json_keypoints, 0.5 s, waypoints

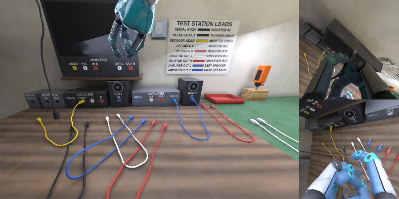R 478 71 1083, 47 45 -76, -55 -52 -66, 0, tips 0 16 97, 15 0 123, 0 -16 72, -15 0 123. L 579 332 1427, 71 2 -70, 70 0 71, 0, tips 0 -16 97, 10 0 123, 0 16 72, -10 0 123. Base. Head 0 20. Camera 170 0 1059, 94 0 -35, 0 -100 0
{"right": {"points": [420.8, 16.9, 1174.1, 483.1, 76.4, 1089.9, 472.1, 66.1, 1076.8], "thumb": [0.0, 16.4, 97.3], "index": [15.4, 0.0, 123.1], "middle": [0.0, -15.9, 72.3], "ring": [-15.1, 0.0, 123.1]}, "left": {"points": [493.2, 329.7, 1511.0, 585.9, 331.6, 1434.1, 571.9, 331.5, 1419.9], "thumb": [0.0, -16.2, 97.1], "index": [10.1, 0.0, 122.7], "middle": [0.0, 16.3, 71.9], "ring": [-9.9, 0.0, 122.6]}, "base": [0.0, 0.0, 0.000], "head": [0.002, 0.352]}

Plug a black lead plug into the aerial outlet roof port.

{"right": {"points": [420.2, 17.4, 1174.0, 483.1, 76.4, 1090.0, 472.0, 66.1, 1076.9], "thumb": [0.0, 23.7, 85.3], "index": [15.3, 0.0, 123.1], "middle": [0.0, -17.4, 79.7], "ring": [-15.0, 0.0, 123.1]}, "left": {"points": [494.0, 330.6, 1511.9, 585.9, 331.6, 1434.1, 571.8, 331.5, 1420.0], "thumb": [0.0, -23.2, 85.0], "index": [-7.8, 0.0, 111.8], "middle": [0.0, 17.3, 79.3], "ring": [7.9, 0.0, 111.7]}, "base": [0.1, 0.0, 0.000]}
